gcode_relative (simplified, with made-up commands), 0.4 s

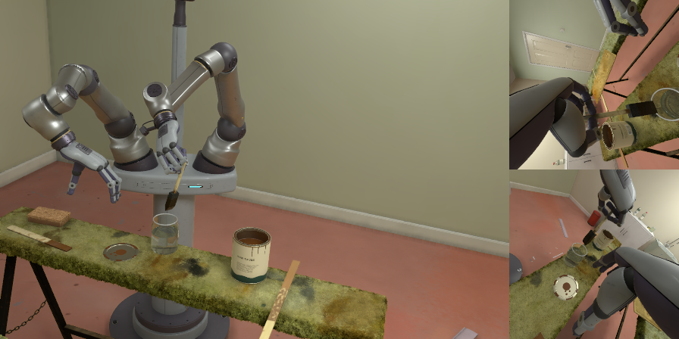R 600 -213 199, 0 2 -100, 17 99 2, 106, tips 16 -12 136, 28 115 137, 6 116 138, -18 116 134. L 584 31 255, 21 60 -77, -96 27 -5, 0, tips 17 -40 113, 24 -59 114, 5 -33 87, -11 -28 78. Camera 1889 15 805, -92 15 -37, 13 99 9

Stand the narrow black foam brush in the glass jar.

T1 G91 G1 X0.0 Y0.1 Z0.0
T2 G91 G1 X-0.6 Y-5.5 Z-16.0
